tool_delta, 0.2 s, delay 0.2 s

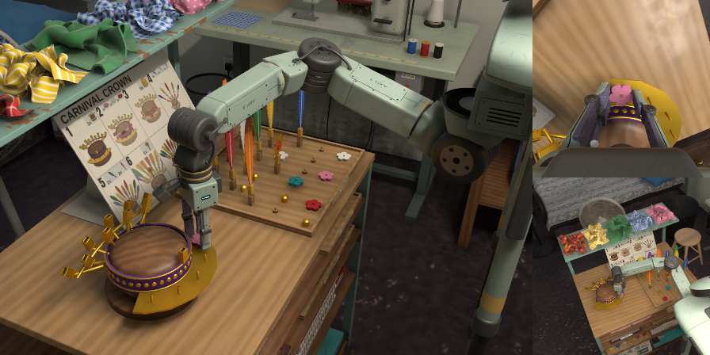R -129 783 961, 0 100 0, 49 0 -87, 35. Base. Camera 874, 0 56 83, 100 -1 0

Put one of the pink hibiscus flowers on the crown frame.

R500500509500500500465 B500500500
